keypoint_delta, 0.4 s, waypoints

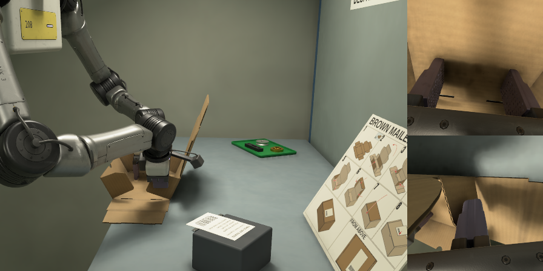R -105 371 1068, 2 89 46, 0 46 -89, 0. L -157 419 1276, 0 100 0, -100 0 0, 74. Base. Camera 1253, 0 22 98, 100 -2 0

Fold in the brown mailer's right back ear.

R496500572518512479518510468 L498513500496500500505500501 B500500500
